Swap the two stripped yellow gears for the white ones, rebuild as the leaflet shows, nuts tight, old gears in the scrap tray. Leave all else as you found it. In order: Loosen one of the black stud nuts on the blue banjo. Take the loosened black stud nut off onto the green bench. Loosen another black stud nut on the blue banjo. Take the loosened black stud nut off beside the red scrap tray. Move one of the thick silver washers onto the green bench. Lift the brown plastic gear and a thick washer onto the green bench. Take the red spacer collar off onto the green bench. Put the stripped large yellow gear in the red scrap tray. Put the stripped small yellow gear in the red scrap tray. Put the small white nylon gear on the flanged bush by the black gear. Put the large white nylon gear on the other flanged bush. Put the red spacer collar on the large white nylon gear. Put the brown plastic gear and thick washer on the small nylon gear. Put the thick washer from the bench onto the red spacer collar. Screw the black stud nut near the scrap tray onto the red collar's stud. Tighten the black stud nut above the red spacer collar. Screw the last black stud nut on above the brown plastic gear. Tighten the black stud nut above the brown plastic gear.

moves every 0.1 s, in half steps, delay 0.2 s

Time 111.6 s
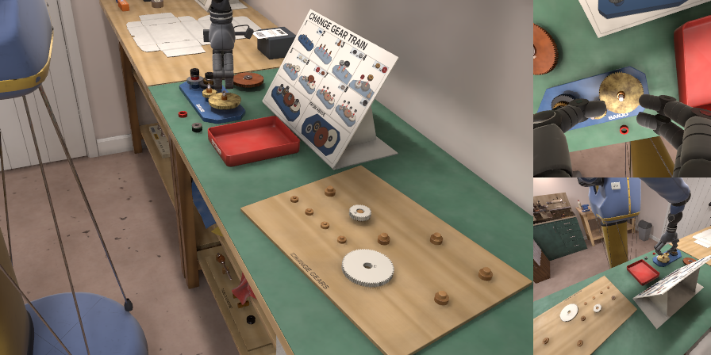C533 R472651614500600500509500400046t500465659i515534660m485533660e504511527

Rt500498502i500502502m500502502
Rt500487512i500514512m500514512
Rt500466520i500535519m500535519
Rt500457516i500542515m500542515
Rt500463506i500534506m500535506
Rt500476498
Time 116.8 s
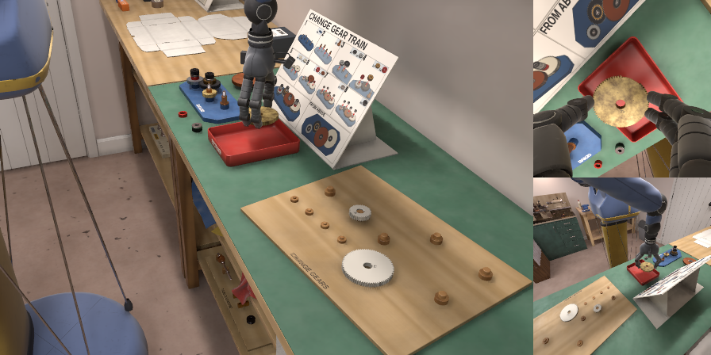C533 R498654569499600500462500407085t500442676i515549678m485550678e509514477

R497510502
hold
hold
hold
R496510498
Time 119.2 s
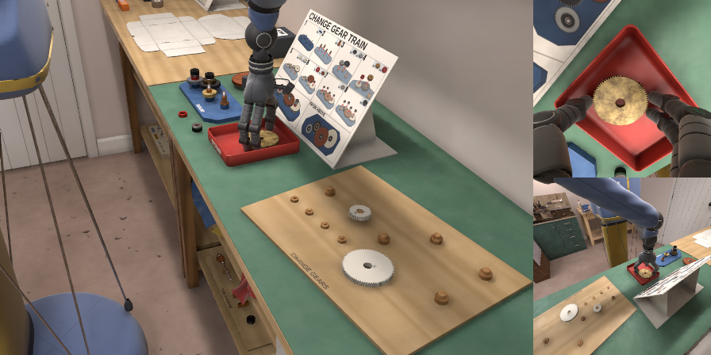C533 R498668568500600500461500408094t500438677i515554678m485554678e510522480

hold
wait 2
R497496502
R497488502
R498476501
R498462501e498474487
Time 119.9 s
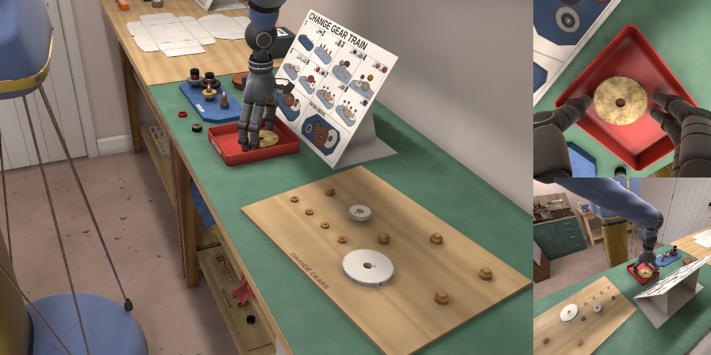C533 R498667568500600500461500408100t500438676i515560678m485560678e510521480

R498450501e497464485
R494444505500502500500e496464488
R489442513500506500500e496466498
R476444535498510501500e498470524
R459448559498512501500
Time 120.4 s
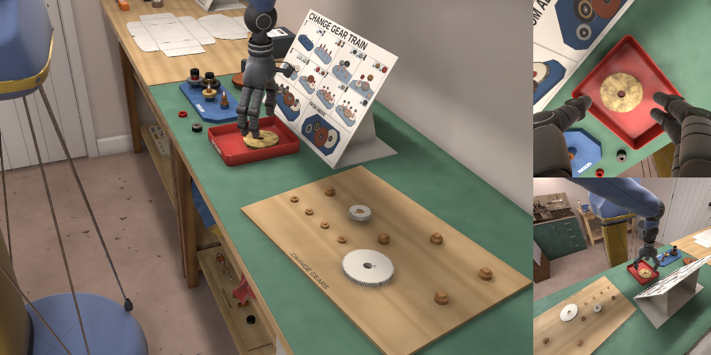C533 R497654569501600501459501409100t500438676i515560678m485560678e509512478

R444468583498512501500
R435488598500514500500
R431498602500514500500e496516607
R429498600500514500500e491514607
R429496600500514500500e488516603
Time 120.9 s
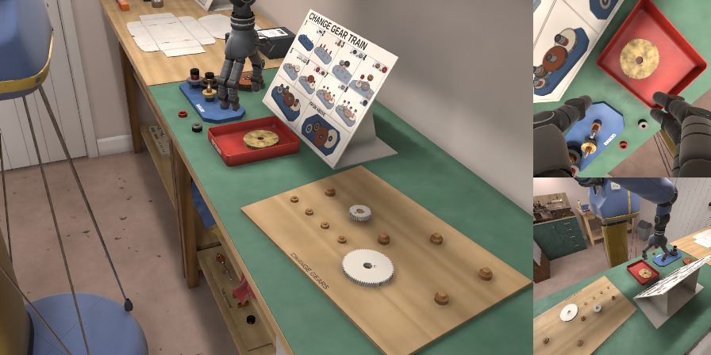C533 R483647592500600500447500415100t500438676i515560678m485560678e509511501

R433498595500514500500e484520598
R438498589500512500500e481520593
R446498579500512500500e482518577
R454498566500510500500e482516564
R461500555502508499500e483512554
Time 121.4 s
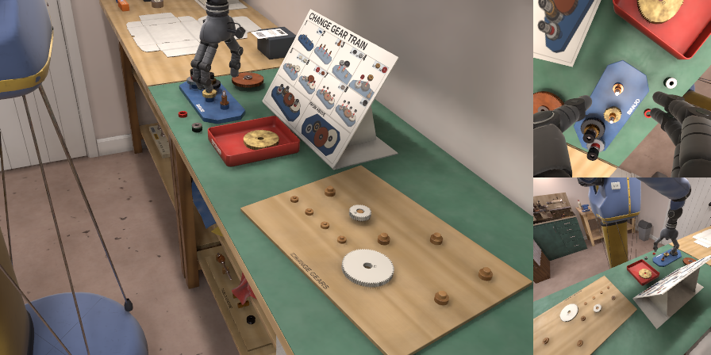C533 R467647617500600499437500423100t500438676i515560678m485560678e504515528

R472510540502506499500
R483520525501504502500
R491518511
R495514504
hold
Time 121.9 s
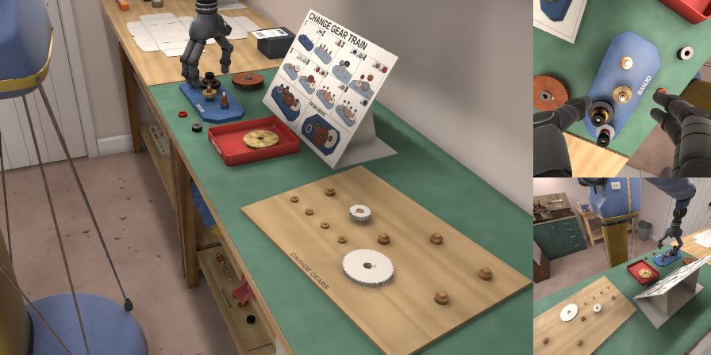C533 R461650627499600500433499426100t500438676i515560678m485560678e501519538

hold
hold
hold
R498512501t500506500i500496500m500496500
R497526502t500514500i500488500m500488500
R497532502t500512500m500488500
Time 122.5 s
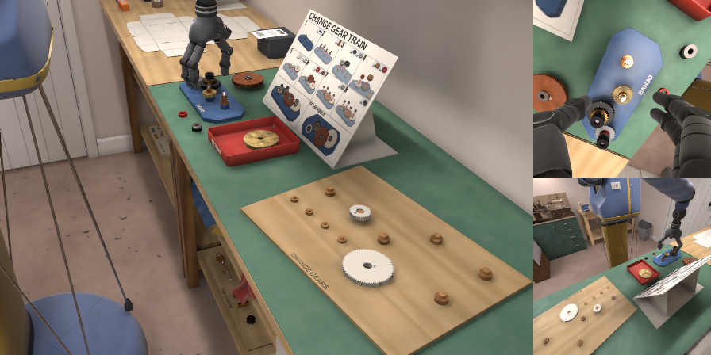C533 R461652627500600500433500426100t500438676i515560678m485560678e501521539

R497528502i500488500m500488500
R497524502t500508500i500488500m500488500
R497520502500500497500t500511500i500488500m500488500
R498516501t500502500i500499500m500499500
R497512500t500510498i500492498m500492498
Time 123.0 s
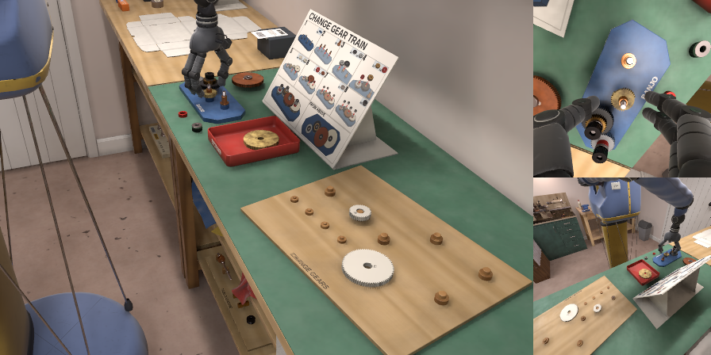C533 R460660627500600500433500426066t500454677i515543678m485543678e501526540

Rt500503500i500496500m500496500
R498500501t500504500
Rt500512498i500491499m500491499
Rt500501500i500499500m500499500
Rt500501501i500497500m500497500
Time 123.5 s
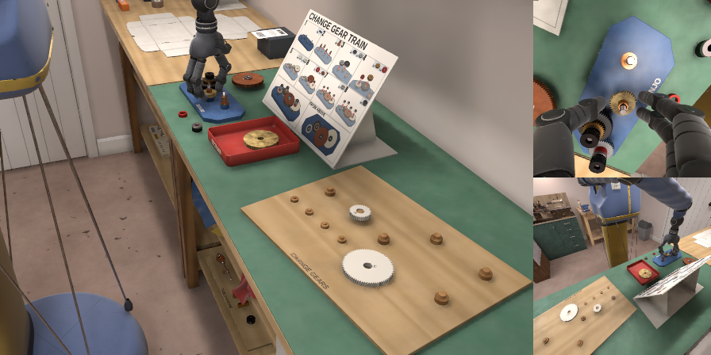C533 R460662627500600500433500426050t500463676i515535678m485535678e501528541

Rt500506502i500491501m500491501
Rt500501500i500499500m500499500
Rt500507498i500495499m500495499
Rt500511496i500492497m500493497
Rt500514496i500490497m500490497
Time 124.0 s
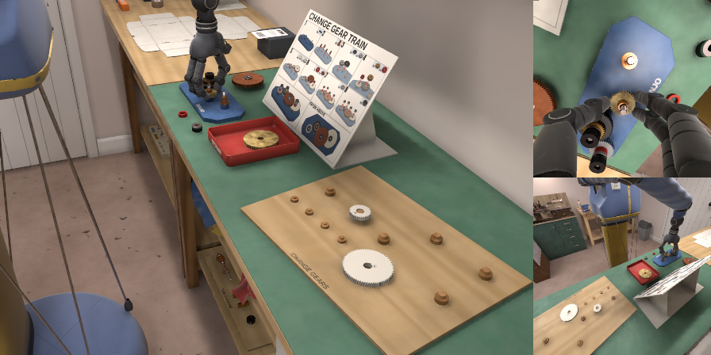C533 R460662627500600500433500426038t500469677i515529678m485529678e501528541

Rt500512497
R498492501i500490498m500490498
R498484501
R497472500
R496466501
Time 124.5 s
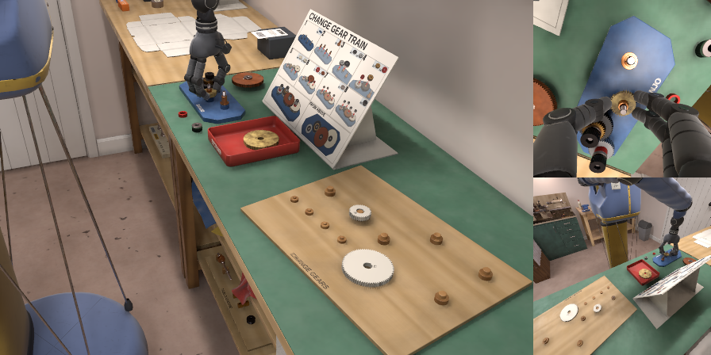C533 R461661627500600500433501426033t500472676i515527678m485527677e501527540

R498462501498502501500e499474498
R499462498498500501500
R501460492500490500500
R504462478500482500500
R513472449500472500500
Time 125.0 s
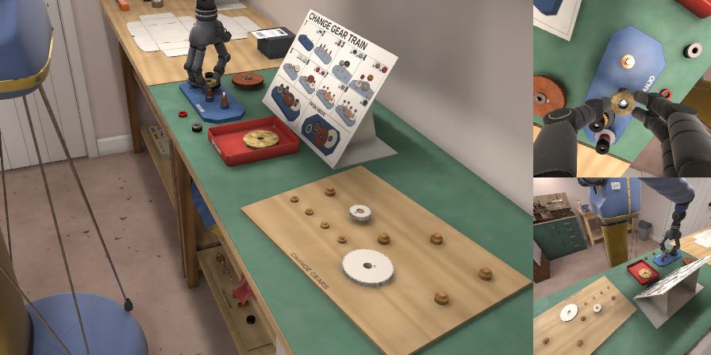C533 R461652627500600500434500425033t500471676i515527678m485527678e501519538

R521484420500464500500
R528494398500458500500e525474408
R532496388500452500500e522472400
R533498382498448501500e521472389
R533498385498450501500e515476388
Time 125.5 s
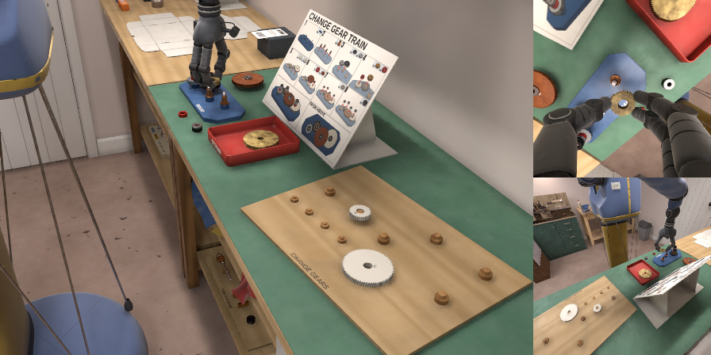C533 R466647606500600501462501408033t500471676i515527678m485527678e506510517

R532498388499452498500e511480389
R531498389499452498500e505478390
R529500397498454501500e502482393
R526506410498460501500e498492408
R520520432499466498500
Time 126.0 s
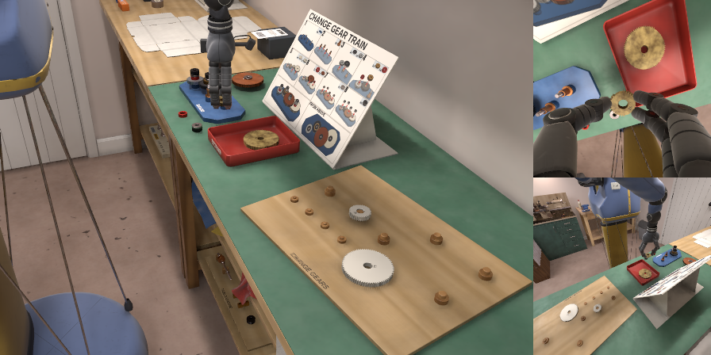C533 R475647574500600501509501400033t500471676i515527678m485527678e508504486

R513534449499470498500
R507540473497476500500
R502538489498482501500
R499530498
R498518501
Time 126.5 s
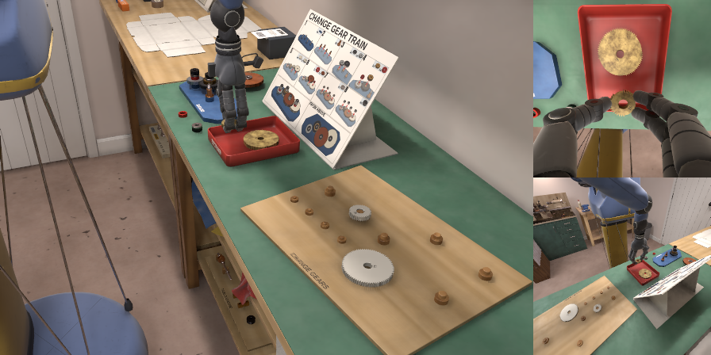C533 R479655559500600500537500407033t500471676i515527678m485527678e508509476

R497506502500500497500
hold
hold
hold
R497510502
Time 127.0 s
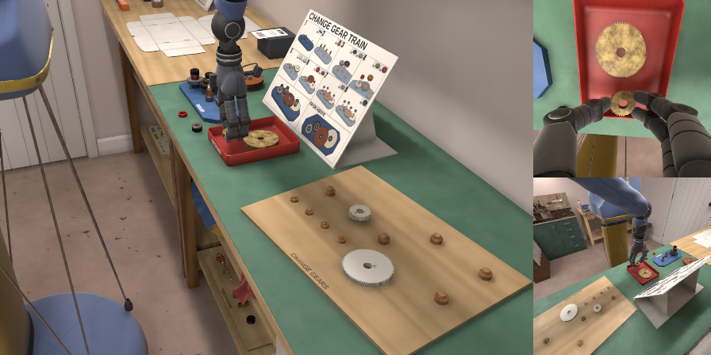C533 R479659559500600500539500408033t500471676i515527678m485527678e509511477

R496520501e505536489
R496524501e505552479
R498522501e503548480
R496520501
R498514501
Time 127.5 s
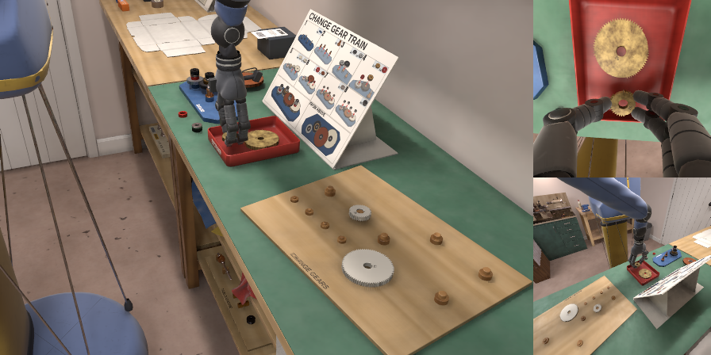C533 R479664559500600500539500408033t500471676i515527678m485527678e509520475

R497512502
R497508502
hold
hold
hold
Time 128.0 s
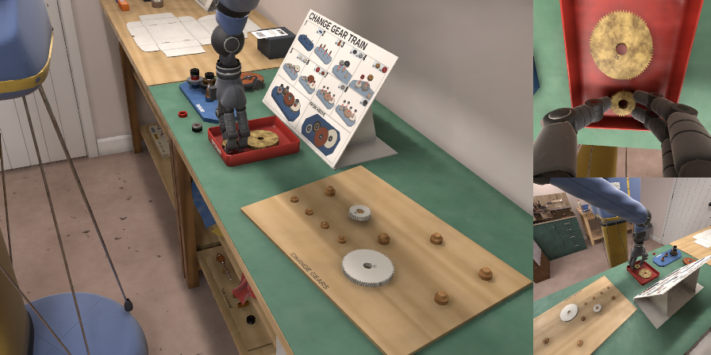C533 R479668559500600500539500408033t500471676i515527678m485527678e510523475

hold
Rt500509498i500492498m500493498
Rt500503499i500497499m500498499
Rt500499500i500501500m500501500
R498496501t500498500i500502500m500502500
R498488501t500497500i500503500m500503500
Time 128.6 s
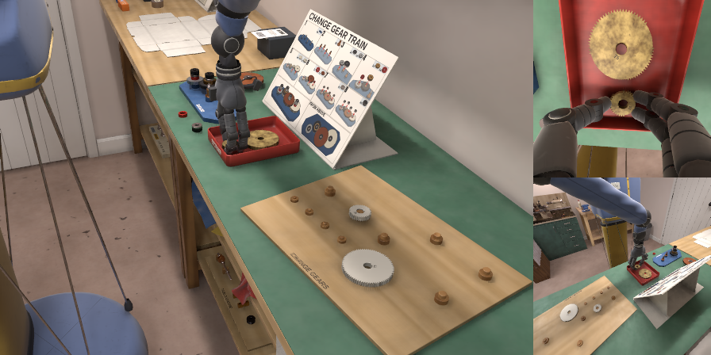C533 R479668559500600500539500408035t500470676i515528678m485528678e510522475

R498476501t500496500i500504500m500504500
R498460501t500494500i500507500m500507500
R497448500
R500442497500506500500
R509440491500514500500e492458471
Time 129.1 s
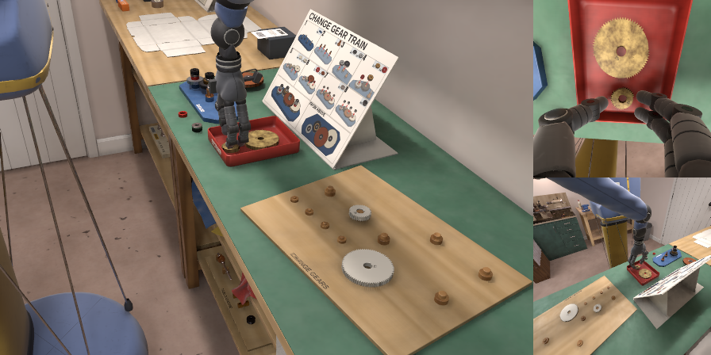C533 R479660559500600500539500408049t500463676i515535678m485535678e509517473

R532444469498522501500e487458445
R556452445498530501500e482466410
R575472423500534500500e476484392
R586490414500534500500e473498391
R590498410498536501500e472504392
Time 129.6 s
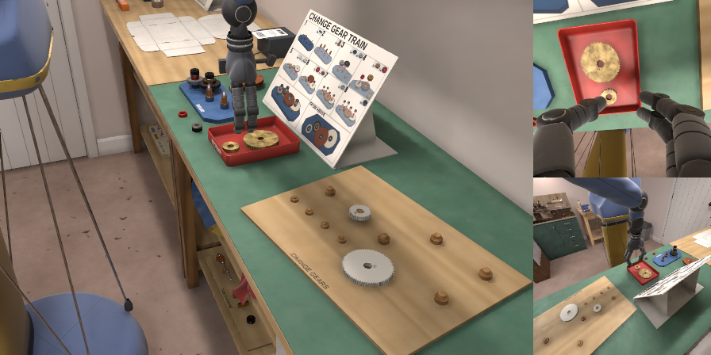C533 R491647547500600500517500401051t500463676i515536678m485536678e504507455

R589498411498536501500e470506403
R590498413499536498500e469522409
R590498413499536498500e466542406
R589498408499534498500
R589496408499534498500
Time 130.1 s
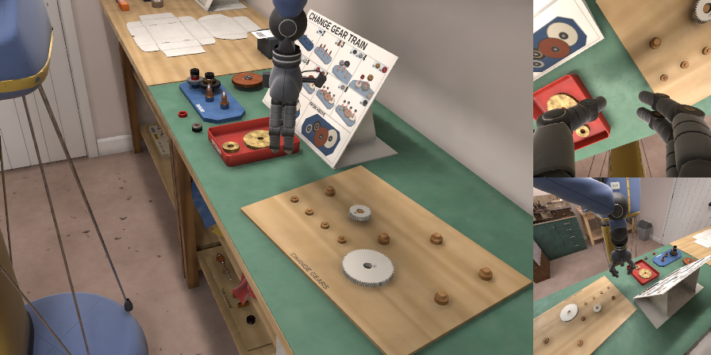C533 R516647521499600501482501402051t500463676i515536678m485536678e495512427

R589496411499536498500
R587498415496536498500e480508462
R580498420496532498500e485506472
R573498427499528498500e488506479
R562506438499526498500
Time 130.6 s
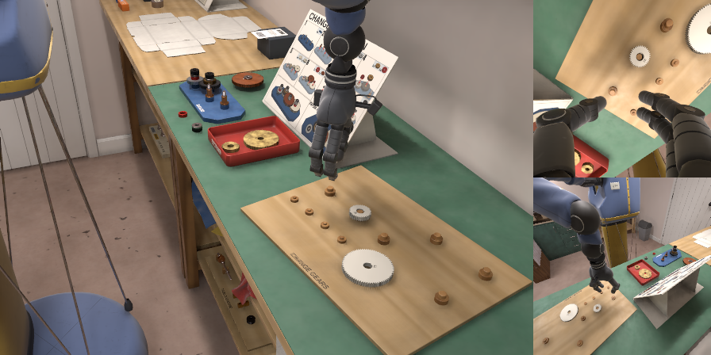C533 R540647496499600500451500413051t500463676i515536678m485536678e488515414

R548514450499522498500
R529526472499516498500
R512534489499512498500
R502526499
R497516502
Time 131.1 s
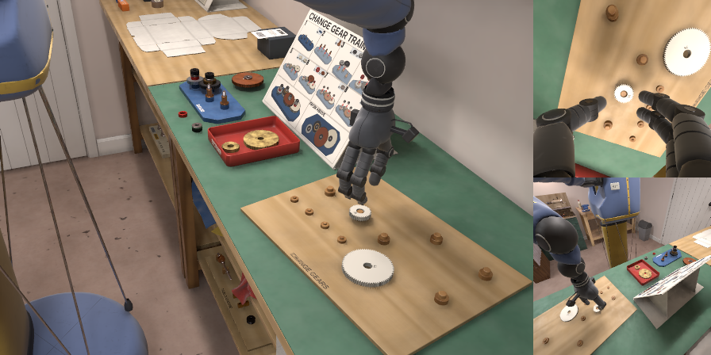C533 R552653484499600500435500424051t500463676i515536678m485536678e487519412

hold
hold
hold
hold
R498498501
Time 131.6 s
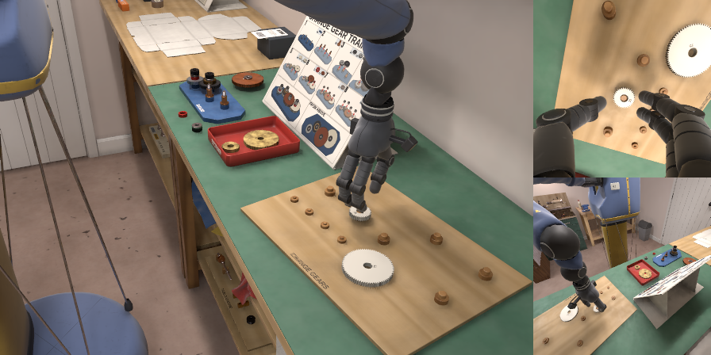C533 R552656484499600500435500424051t500463676i515536678m485536678e487520412

hold
R496504501
R491514501499502498500
R490522503
R491524504
R492524503
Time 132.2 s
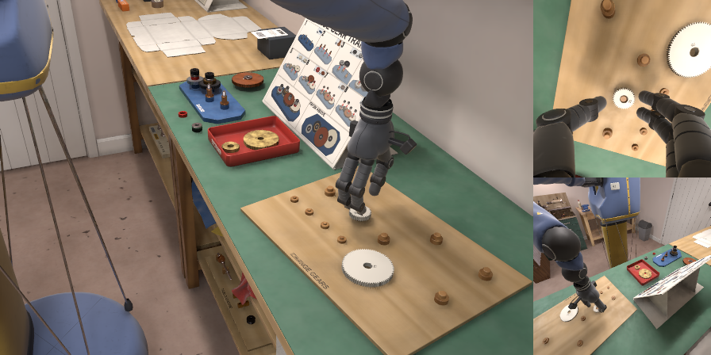C533 R551658484500600500434500425051t500463676i515536678m485536678e488522412

R497520502
R498514501
R497510500
R496506501
hold
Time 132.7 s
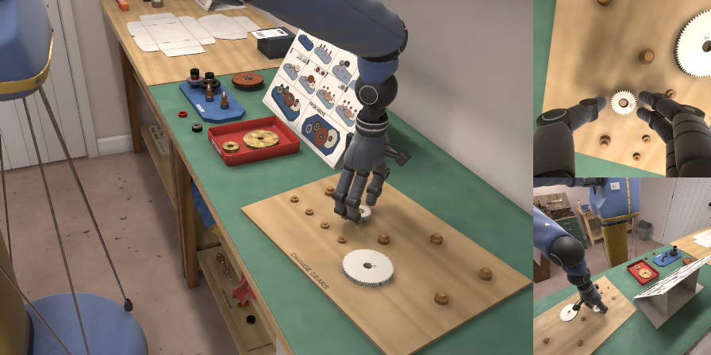C533 R551665484500600500434500425051t500463676i515536678m485536678e489525413

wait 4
R498496501
hold
hold
Rt500504500i500496500m500496500
Rt500512500i500488500m500489500
Ri500488500m500489500
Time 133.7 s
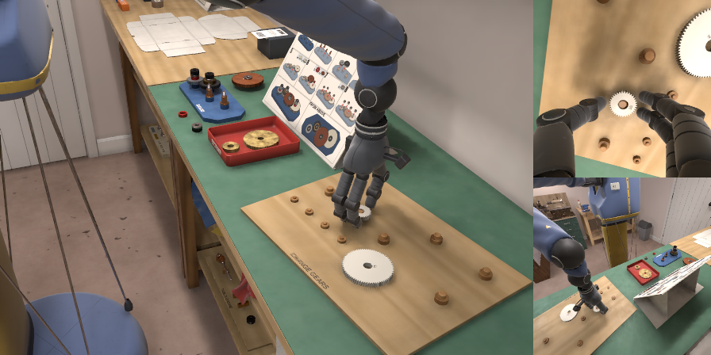C533 R551666484500600500434500425050t500463676i515536678m485536678e489525413

Rt500501500i500499500m500499500
Rt500503499i500498499m500498499
Rt500509497i500494498m500494498
R498496501t500514495i500490497m500490497
R498490501t500512496e502492503
R497482500t500513496i500490497m500490497e500490500
